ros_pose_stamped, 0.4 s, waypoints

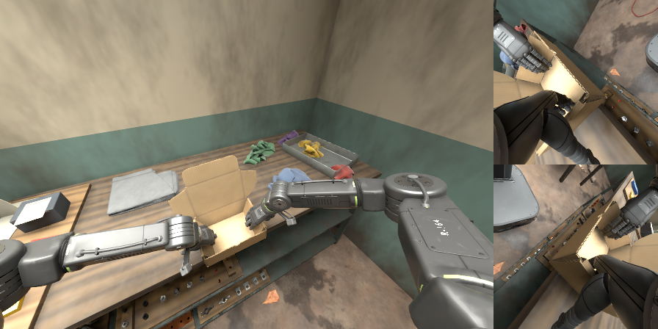R 511 -167 845, 39 -30 -87, -6 94 -34, 81, tips 13 -10 103, 20 92 103, 4 93 104, -11 90 102, -24 88 86. L 460 77 845, 23 43 -87, -34 88 34, 81, tips 13 11 103, 17 -90 103, 4 -90 105, -10 -90 102, -24 -88 86. Base. Head -13 36. Camera 139 -20 1412, 79 -18 -59, -22 -97 0
right_pose: {position: {x: 0.5106, y: -0.1666, z: 0.8449}, orientation: {x: -0.063, y: 0.966, z: -0.166, w: 0.189}}
right_gripper: {position: 0.0806}
right_thumb: {thumb_x: 0.0130, thumb_y: -0.0103, thumb_z: 0.1033}
right_index: {index_x: 0.0199, index_y: 0.0918, index_z: 0.1032}
right_middle: {middle_x: 0.0038, middle_y: 0.0926, middle_z: 0.1045}
right_ring: {ring_x: -0.0111, ring_y: 0.0901, ring_z: 0.1020}
right_little: {little_x: -0.0236, little_y: 0.0879, little_z: 0.0857}
left_pose: {position: {x: 0.4602, y: 0.0775, z: 0.8452}, orientation: {x: -0.147, y: 0.957, z: 0.201, w: 0.152}}
left_gripper: {position: 0.0806}
left_thumb: {thumb_x: 0.0130, thumb_y: 0.0107, thumb_z: 0.1031}
left_index: {index_x: 0.0174, index_y: -0.0901, index_z: 0.1033}
left_middle: {middle_x: 0.0035, middle_y: -0.0900, middle_z: 0.1048}
left_ring: {ring_x: -0.0104, ring_y: -0.0899, ring_z: 0.1018}
left_little: {little_x: -0.0236, little_y: -0.0881, little_z: 0.0856}
base: {forward: 0.0000, left: 0.0000, turn_left: 0.000}
head: {pan: -0.225, tilt: 0.629}

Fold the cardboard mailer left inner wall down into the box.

right_pose: {position: {x: 0.5111, y: -0.1683, z: 0.8445}, orientation: {x: -0.060, y: 0.966, z: -0.168, w: 0.189}}
right_gripper: {position: 0.0754}
right_thumb: {thumb_x: 0.0131, thumb_y: -0.0096, thumb_z: 0.1039}
right_index: {index_x: 0.0164, index_y: 0.0855, index_z: 0.1049}
right_middle: {middle_x: 0.0030, middle_y: 0.0862, middle_z: 0.1055}
right_ring: {ring_x: -0.0101, ring_y: 0.0902, ring_z: 0.1019}
right_little: {little_x: -0.0237, little_y: 0.0878, little_z: 0.0858}
left_pose: {position: {x: 0.4599, y: 0.0803, z: 0.8427}, orientation: {x: -0.146, y: 0.956, z: 0.205, w: 0.150}}
left_gripper: {position: 0.0716}
left_thumb: {thumb_x: 0.0131, thumb_y: 0.0110, thumb_z: 0.1035}
left_index: {index_x: 0.0184, index_y: -0.0751, index_z: 0.1073}
left_middle: {middle_x: 0.0045, middle_y: -0.0862, middle_z: 0.1061}
left_ring: {ring_x: -0.0104, ring_y: -0.0899, ring_z: 0.1025}
left_little: {little_x: -0.0236, little_y: -0.0879, little_z: 0.0857}
